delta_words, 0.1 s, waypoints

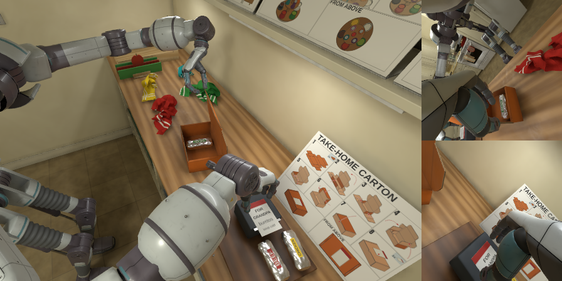R 162 661 394, 9 99 -11, 76 1 65, 72, tips 21 12 153, 30 104 155, 6 104 155. L -41 572 924, 37 87 -32, 77 -9 64, 32, tips 21 -32 153, 30 -84 154, 6 -85 155. Base. Camera 1659, 1 70 71, 100 -2 0

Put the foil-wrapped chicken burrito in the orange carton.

R right 40 near 30 cw 9t500500500i500500500m500500500 L left 1 up 1 tipaway 0 close 1t500499500m500500500 B500499500
